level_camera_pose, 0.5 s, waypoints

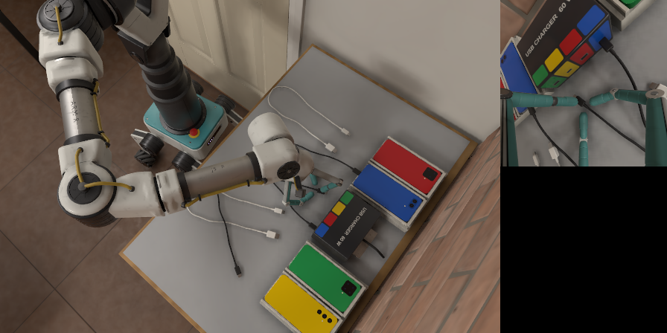R 123 967 297, 44 89 -15, -84 46 29, 24, tips 0 -18 167, 16 9 167, -16 9 167. Camera 955, -6 93 36, 100 6 0
R531742324544589485416546529024t500500500i500500500m500500500

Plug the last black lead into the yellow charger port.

R531742324544589485416546529005t500511500i492495501m508496501
